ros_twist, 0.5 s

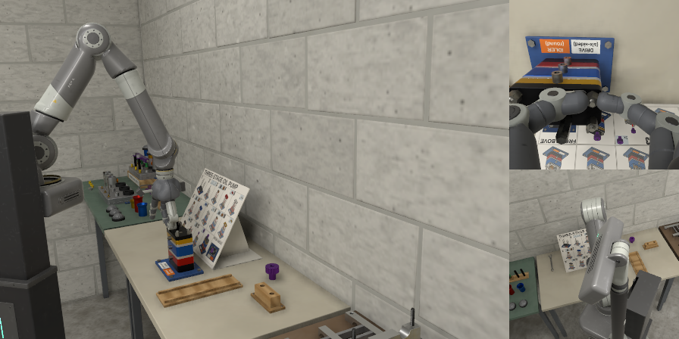R 250 -342 139, 0 0 -100, 76 66 0, 8, tips 0 -19 157, 30 122 159, 0 13 159, -30 122 159. Base. Camera -1094 -1044 645, 94 27 -21, 27 -96 -3

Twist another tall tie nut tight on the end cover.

twist: {linear: {x: 0.003, y: 0.001, z: 0.001}, angular: {x: 0.00, y: 0.00, z: -0.54}}
gripper: {position: 0.000}
thumb: {thumb_x: 0.000, thumb_y: 0.010, thumb_z: -0.003}
index: {index_x: 0.000, index_y: -0.022, index_z: 0.014}
middle: {middle_x: 0.000, middle_y: -0.013, middle_z: -0.008}
ring: {ring_x: 0.000, ring_y: -0.022, ring_z: 0.014}
cmd_vel: {linear: {x: 0.000, y: 0.000}, angular: {z: 0.000}}
